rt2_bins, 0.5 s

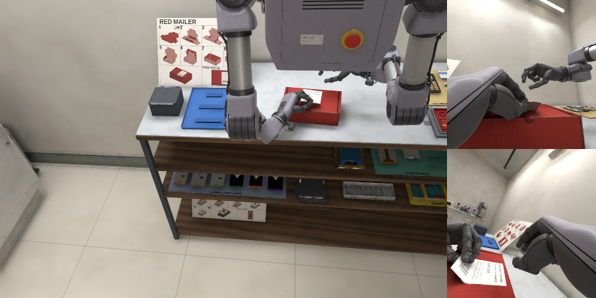R 378 -47 143, 7 74 -67, 37 60 71, 21, tips 15 29 124, 22 65 126, 5 65 125, -11 40 66, -27 38 60. L 286 6 85, 52 -77 -36, -67 -11 -73, 0, tips 15 -41 124, 21 -50 125, 5 -54 125, -12 -43 56, -28 -40 51. Base. Camera -856 71 987, 68 18 -71, 16 -98 -9

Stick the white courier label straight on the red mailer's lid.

0 125 162 102 128 128 128 200 128 128 128 128 128 128 128 128 128 128 128 128 128 128 128 128 128 128 124 128 133 255 128 128 128 128 128 128 128 128 128 128 128 128 128 128 128 128 128 128
